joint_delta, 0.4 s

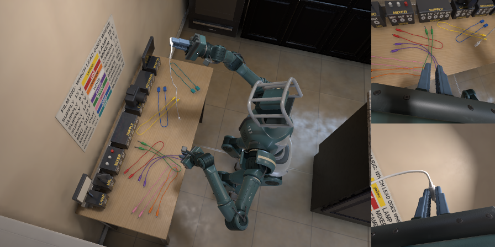R joints 127 4 -53 56 -149 50 -46, 543 0 1557, 87 30 39, -37 -13 92, 12. L joints 133 79 -101 124 -80 73 23, 429 274 1055, 59 -28 -76, -43 -90 0, 12. Torso joints 270. Base. Camera 306 778 2429, 10 -44 -89, -97 -25 2

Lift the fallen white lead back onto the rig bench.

R500500500500500500500489 B500500500
